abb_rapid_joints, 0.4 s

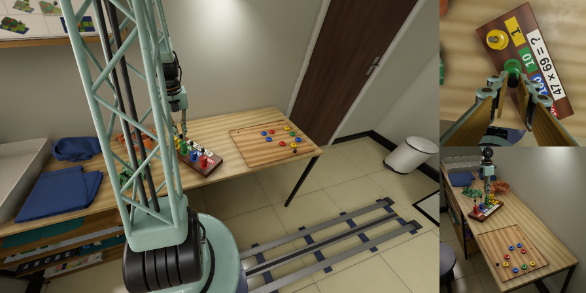R joints 98 23 126 0 30 -8, -51 -569 178, 0 0 -100, -100 1 0, 18. Torso joints 54. Base. Head -108 44. Camera -45 132 727, -22 -69 -69, -95 31 0
MoveAbsJ [98.1,23.3,126.4,0.1,30.3,-7.6], vmax, fine, tool0;
g_MoveTo 17.6;
Set_torso [53.6];
Set_base [0.0,0.0,0.0];
Set_head [-107.9,43.9];

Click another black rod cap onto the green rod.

MoveAbsJ [98.1,23.9,126.8,0.1,29.3,-7.6], vmax, fine, tool0;
g_MoveTo 0.0;
